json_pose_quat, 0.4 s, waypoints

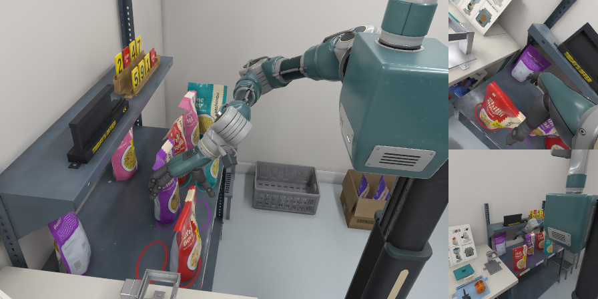R 446 -14 264, 6 1 -100, 97 25 6, 96, tips 15 -27 116, 21 119 117, 4 118 117, -12 119 114, -27 113 96. Base. Camera 301 646 850, 6 -83 -55, -99 -11 5
{"arm": {"position": [0.446, -0.014, 0.264], "rotation": [0.020, 0.611, 0.791, 0.022], "gripper": 0.096, "thumb": [0.015, -0.027, 0.116], "index": [0.021, 0.119, 0.117], "middle": [0.004, 0.118, 0.117], "ring": [-0.012, 0.119, 0.114], "little": [-0.027, 0.113, 0.096]}, "base": [0.000, 0.000, 0.000]}

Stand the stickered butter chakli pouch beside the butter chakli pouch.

{"arm": {"position": [0.526, -0.025, 0.279], "rotation": [0.060, 0.626, 0.774, 0.072], "thumb": [0.015, -0.037, 0.107], "index": [0.021, 0.129, 0.107], "middle": [0.004, 0.131, 0.108], "ring": [-0.012, 0.131, 0.104], "little": [-0.030, 0.124, 0.085]}}
